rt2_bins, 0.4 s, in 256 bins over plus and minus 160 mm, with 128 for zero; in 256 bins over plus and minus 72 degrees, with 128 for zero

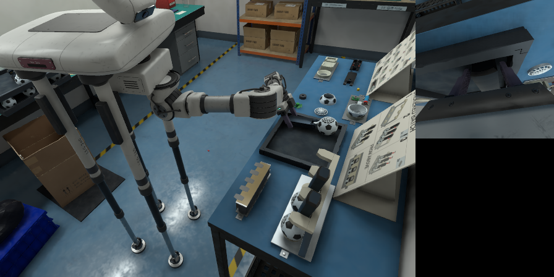R 705 305 846, 49 -13 -86, 25 97 -1, 66. Base. Camera 689 -716 1631, -29 69 -66, 95 31 -10

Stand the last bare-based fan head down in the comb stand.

0 128 128 128 128 128 128 175 128 128 128
